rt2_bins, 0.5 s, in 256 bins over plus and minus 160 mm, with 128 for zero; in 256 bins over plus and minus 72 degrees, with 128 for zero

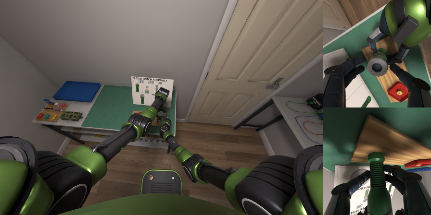R 624 23 55, 73 42 -54, -50 87 0, 24, tips 0 -21 145, 12 21 146, -12 19 146. L 625 25 134, 12 -8 -99, -80 58 -15, 56, tips 0 37 146, 12 -36 147, -12 -36 147. Camera 107 2 965, 57 2 -82, 3 -100 0

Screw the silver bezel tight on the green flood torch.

0 128 128 128 128 128 128 236 128 128 128 128 128 128 128 128 128 128 127 128 128 128 232 141 128 128 128 128 128 128 128 128 128
